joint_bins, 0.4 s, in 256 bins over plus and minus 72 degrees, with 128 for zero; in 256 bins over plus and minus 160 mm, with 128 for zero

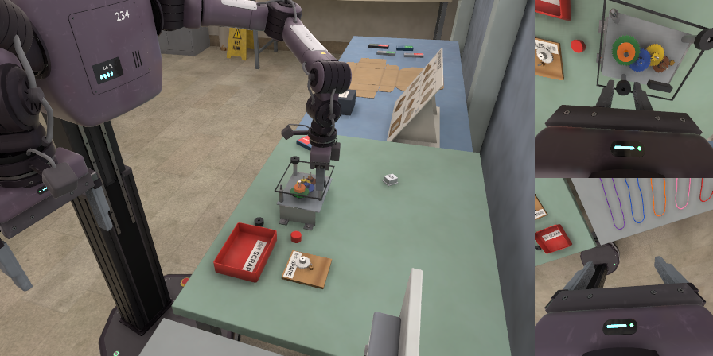R joints -16 127 18 114 -72 31 131, 417 -359 360, 0 0 -100, 0 -100 0, 110. L joints 74 46 -90 86 -77 -10 149, 499 248 111, 0 0 -100, -35 94 0, 34. Torso joints 864. Base. Camera 845 -512 711, -46 68 -58, 85 53 -5

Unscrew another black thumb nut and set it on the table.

128 128 128 128 128 128 128 255 135 127 117 128 133 133 43 79 129 128 128 128
